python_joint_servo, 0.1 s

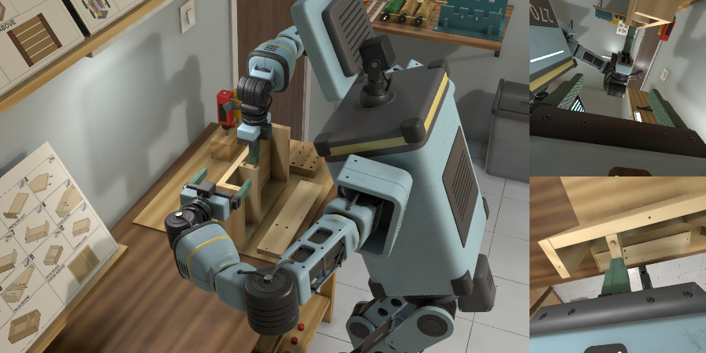R joints 134 15 -99 106 -72 82 -90, 404 -8 244, 1 0 -100, -4 -100 0, 0. L joints 118 83 -103 119 1 55 81, 385 215 331, -2 -100 -1, 100 -2 0, 105. Torso joints 437. Base. Camera -193 1407 1281, 30 -76 -58, -93 -37 0
right.servo_j([2.344, 0.268, -1.724, 1.855, -1.249, 1.431, -1.569])
right.gripper.move(0.000)
left.servo_j([2.067, 1.448, -1.798, 2.078, 0.024, 0.962, 1.422])
left.gripper.move(0.105)
torso.move(0.437)
base.move(0.000, 0.000, 0.000)

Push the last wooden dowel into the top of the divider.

right.servo_j([2.385, 0.286, -1.708, 1.883, -1.205, 1.444, -1.406])
left.servo_j([2.066, 1.447, -1.799, 2.077, 0.024, 0.962, 1.422])
